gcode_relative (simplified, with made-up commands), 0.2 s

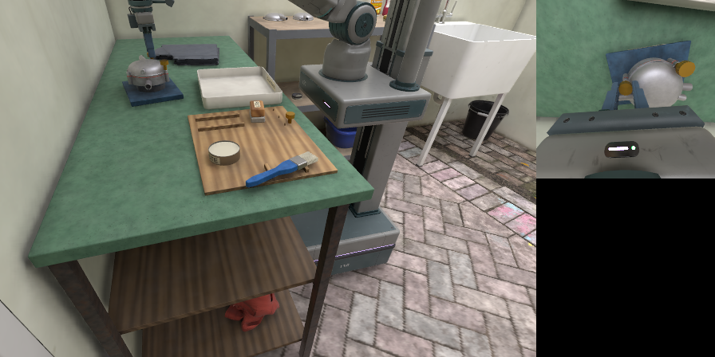R 684 -178 934, -1 0 -100, -18 98 0, 23. Base. Camera 577 917 1195, -22 -77 -60, -97 25 3

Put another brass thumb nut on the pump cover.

G91 G1 X-0.4 Y0.4 Z0.9 A0.1 B-0.1 C-2.7 S0.2
